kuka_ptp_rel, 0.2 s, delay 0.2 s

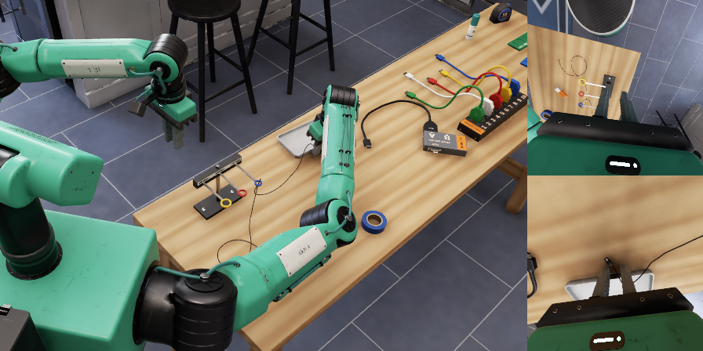R joints 67 29 -41 48 57 -92 -40, 800 -389 19, 14 15 -98, -72 69 0, 20. L joints 107 8 -81 94 -73 100 -125, 482 -79 275, 0 0 -100, 56 83 0, 20. Torso joints 559. Base. Camera -382 -404 1119, 69 10 -72, 19 -98 4

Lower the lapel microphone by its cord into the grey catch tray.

R: PTP_REL {A1 -0.26, A2 -0.12, A3 0.00, A4 -0.56, A5 -0.07, A6 0.54, A7 -0.40}
L: PTP_REL {A1 -0.03, A2 -0.07, A3 -0.04, A4 -0.16, A5 -0.03, A6 0.01, A7 -0.10}
